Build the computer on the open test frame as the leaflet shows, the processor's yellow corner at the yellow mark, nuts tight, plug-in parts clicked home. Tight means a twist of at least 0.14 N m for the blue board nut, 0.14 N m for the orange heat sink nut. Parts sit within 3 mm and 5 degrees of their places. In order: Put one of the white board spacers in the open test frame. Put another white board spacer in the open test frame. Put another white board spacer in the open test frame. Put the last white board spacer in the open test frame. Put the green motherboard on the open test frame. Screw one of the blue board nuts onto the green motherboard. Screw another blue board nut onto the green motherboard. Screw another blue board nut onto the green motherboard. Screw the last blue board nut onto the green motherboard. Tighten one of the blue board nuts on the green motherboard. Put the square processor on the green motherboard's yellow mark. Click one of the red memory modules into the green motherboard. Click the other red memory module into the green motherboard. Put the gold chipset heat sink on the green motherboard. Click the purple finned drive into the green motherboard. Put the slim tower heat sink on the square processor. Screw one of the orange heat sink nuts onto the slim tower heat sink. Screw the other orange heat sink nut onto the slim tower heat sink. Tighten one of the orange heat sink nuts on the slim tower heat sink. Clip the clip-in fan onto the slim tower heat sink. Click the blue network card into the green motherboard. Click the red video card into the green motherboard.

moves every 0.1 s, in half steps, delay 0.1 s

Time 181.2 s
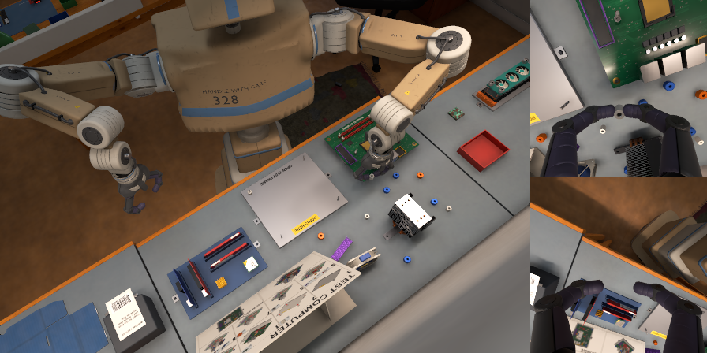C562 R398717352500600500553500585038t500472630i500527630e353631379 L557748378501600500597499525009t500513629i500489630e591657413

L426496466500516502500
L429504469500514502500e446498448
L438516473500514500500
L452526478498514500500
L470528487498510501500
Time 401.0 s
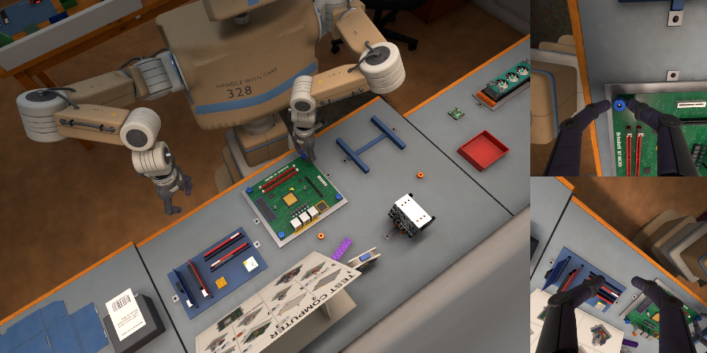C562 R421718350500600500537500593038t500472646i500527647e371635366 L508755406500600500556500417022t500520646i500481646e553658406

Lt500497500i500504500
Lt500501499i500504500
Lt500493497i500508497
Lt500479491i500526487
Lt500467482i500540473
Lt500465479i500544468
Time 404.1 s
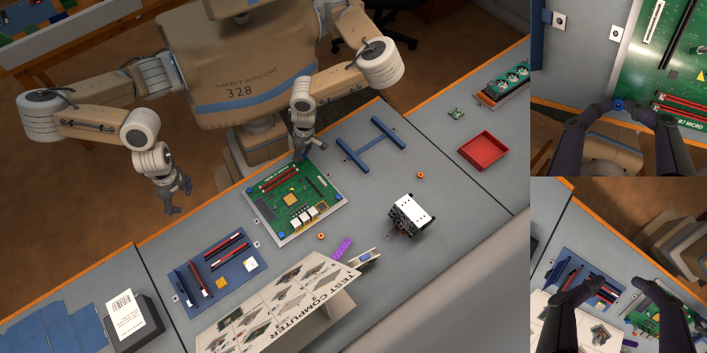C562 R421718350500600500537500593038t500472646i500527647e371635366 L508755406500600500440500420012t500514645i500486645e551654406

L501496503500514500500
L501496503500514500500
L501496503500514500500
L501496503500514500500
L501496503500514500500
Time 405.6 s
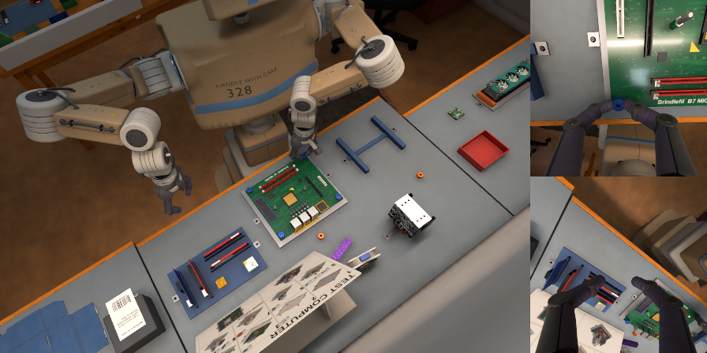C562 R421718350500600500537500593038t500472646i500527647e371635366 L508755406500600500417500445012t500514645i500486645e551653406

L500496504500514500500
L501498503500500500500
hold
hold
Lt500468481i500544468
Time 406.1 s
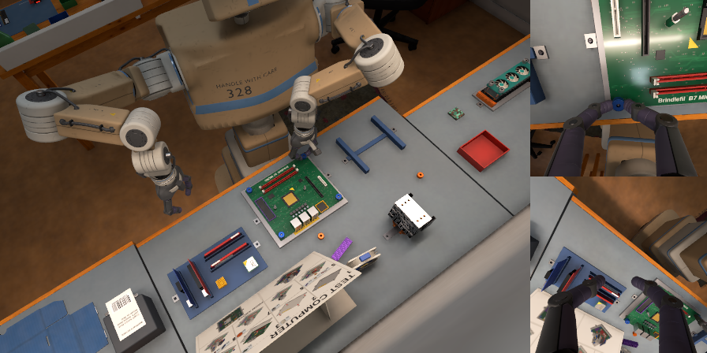C562 R421718350500600500537500593038t500472646i500527647e371635366 L508755406500600500415500448012t500514645i500486645e550652406

hold
Ri500499500 Lt500469482i500543470
R509504508500492500500t500504500i500495500 Lt500484493i500523489
R522512516500478500500 Lt500501500i500500501
R540528528500458500500t500504500 Lt500502500i500498500
R563544540500436500500t500505499i500492498 L501496503t500504500i500497500
R579554549500420500500t500516495i500476491 L501490503
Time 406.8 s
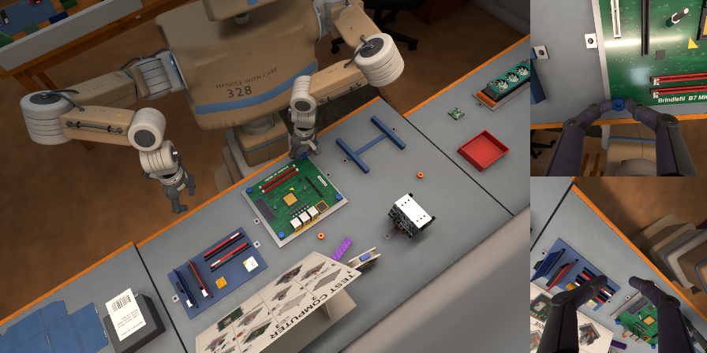C562 R426721353500600501522500598030t500476646i500522647e375636363 L508755406500600500415500448016t500517646i500484646e550652406

R584558553500414500500t500506499i500490497e603510462 L501478503
R585560556499412497500t500496502i500507502e611514469 L503466503500496500500i500499500
R585562556499410497500i500515505 L509458504500490500500t500501500i500498500
R583560555501412498500 L527454507500476500500
R580558552501416498500 L548454510500456500500t500501500i500498500
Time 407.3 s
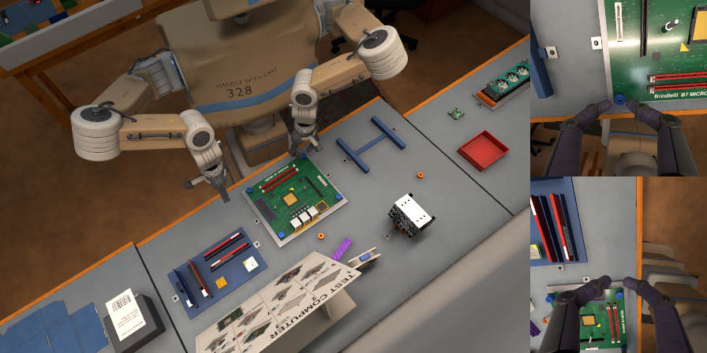C562 R447737366499600500448500585021t500480646i500517645e403639354 L509749406500600500416500446021t500519645i500482646e552647408

R568548544501430498500 L567454511500436500500
R549534532499448497500 L580454512500422500500t500501501
R527516518499470497500 L583454514500418500500
R509504508 L583454514500416500500
L585452515501416498500e574474577
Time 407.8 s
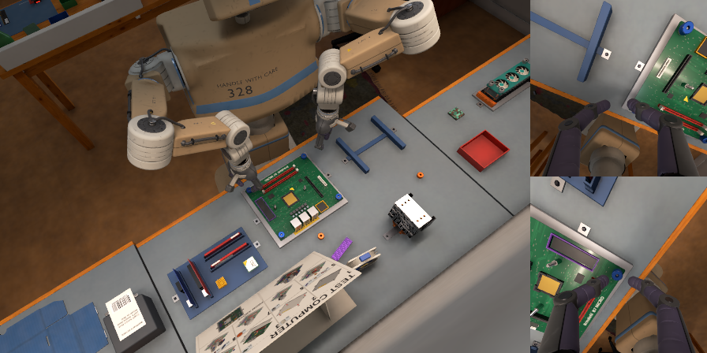C562 R462749375500600500411500545027t500478646i500522647e424647354 L527737409500600499460499409024t500521646i500480646e571639420

L583454514503418499500e563476581
L583454514502418501500
L582454511500416500500
L584456512501416498500
L586456513501416498500
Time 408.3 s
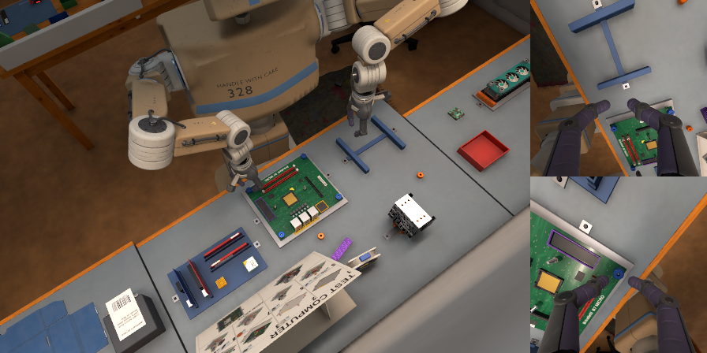C562 R463749376500600500410500544027t500478646i500522647e424647354 L549725412499600499535500406025t500521646i500480646e589634443

L581462513501420498500e525496565
L577472513501424498500e511488555
L563484510501434498500e508494538
L543496507501454498500
L521500502501476498500
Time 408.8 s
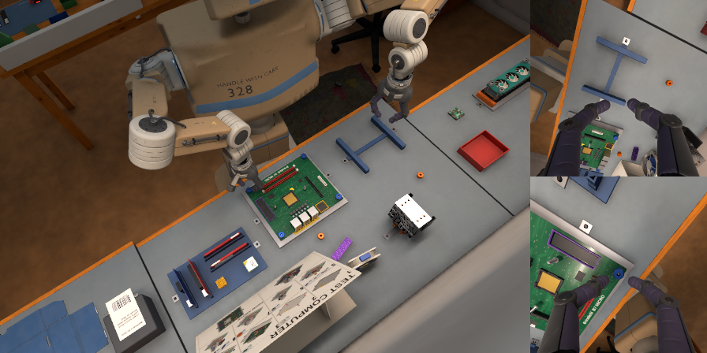C562 R463749376500600500410500544027t500478646i500522647e424647354 L571718415499600499588501452025t500521646i500480646e596634461

L506498501501490498500
hold
hold
hold
hold
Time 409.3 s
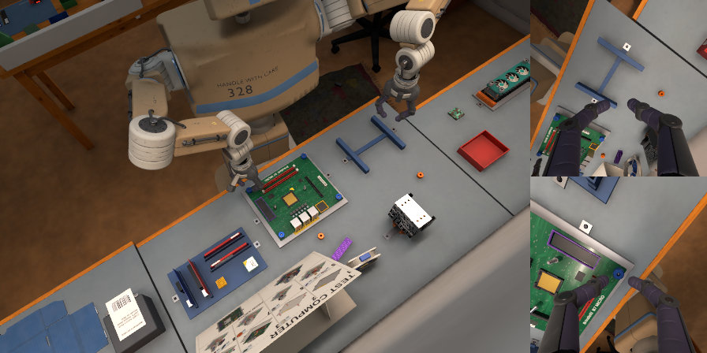C562 R463749376500600500410500544027t500478646i500522647e424647354 L574718415499600500593500463025t500521646i500480646e597635462

hold
R496498500 L496498500
R494498499 L493496501
L493496501
hold
hold
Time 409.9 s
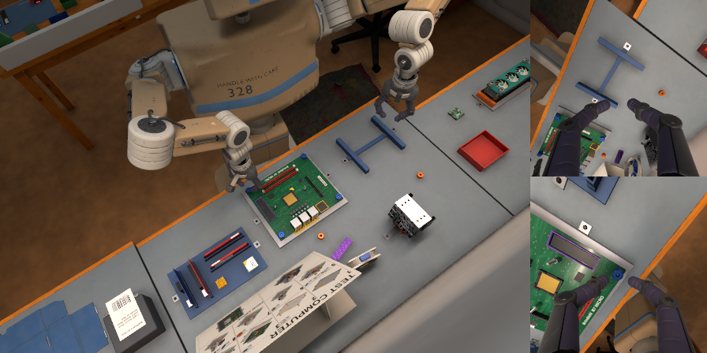C562 R462749375500600500410500544027t500478646i500522647e424647354 L573718415500600500593500463025t500521646i500480646e597634462

R499502502
R497508501
R497514501
R497518501
R497518501
R497516501
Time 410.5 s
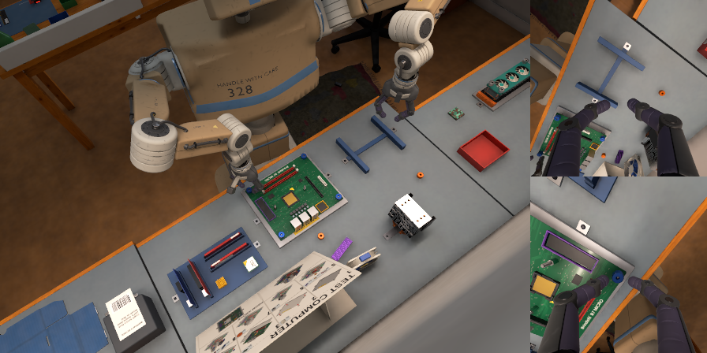C562 R462752375500600500410500544027t500478646i500522647e425650353 L573718415500600500593500463025t500521646i500480646e597634462

R497512501
R497508501
hold
R499500502
hold
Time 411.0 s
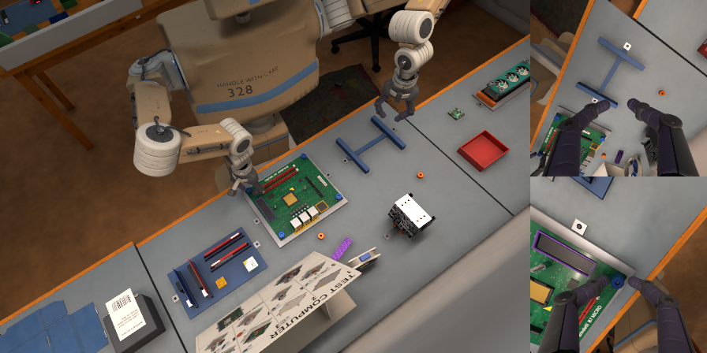C562 R462755375500600500410500544027t500478646i500522647e426653352 L573718415500600500593500463025t500521646i500480646e597634462

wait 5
Rt500505500i500495500
hold
Rt500505500i500495500
Rt500505500i500495500
Rt500501500i500495500
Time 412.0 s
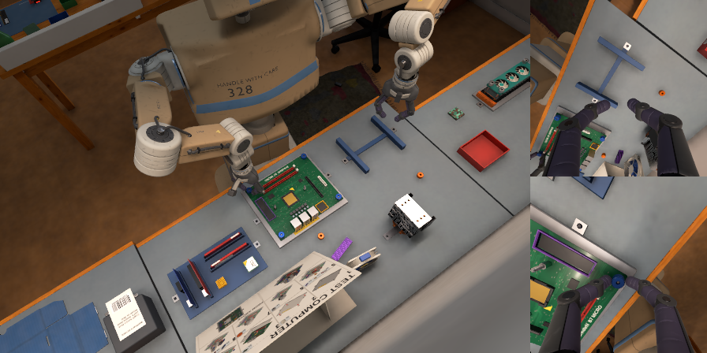C562 R462755375500600500410500544019t500482646i500517647e426653352 L573718415500600500593500463025t500521646i500480646e597634462

Ri500495500
Rt500508497i500490496
Rt500523490i500472485
R499498502t500533481i500458471
Rt500535478i500456466
Rt500535478i500455466
Rt500534479
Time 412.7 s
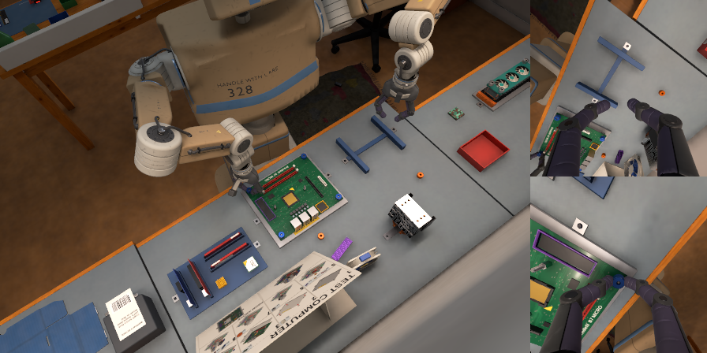C562 R462755375500600500410500544011t500486646i500514646e426653353 L573718415500600500593500463025t500521646i500480646e597634462

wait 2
R497496503500516500500e503496503
R497496503500532500500
R497496501500538500500
R497496501500538500500
R497496501500540500500
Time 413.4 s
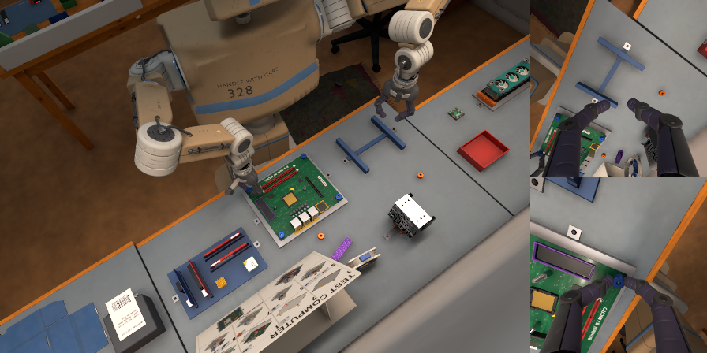C562 R462755375500600500419500559011t500486646i500514646e426653353 L573718415500600500593500463025t500521646i500480646e597635462

R497496501500538500500
R497496501500528500500
R497496501498520499500
R497496501498516499500
R497496501500514500500
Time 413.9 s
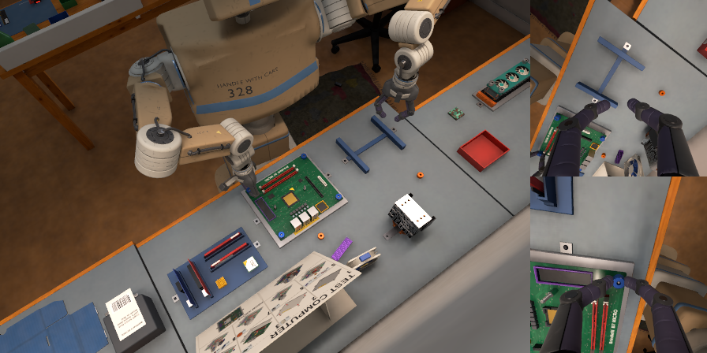C562 R462755375500600500439500579011t500486646i500514646e426654352 L573718415500600500593500463025t500521646i500480646e597635462

R497496501500514500500
R497496501500514500500
R497496501500514500500
R497496501500514500500
R497496501500514500500
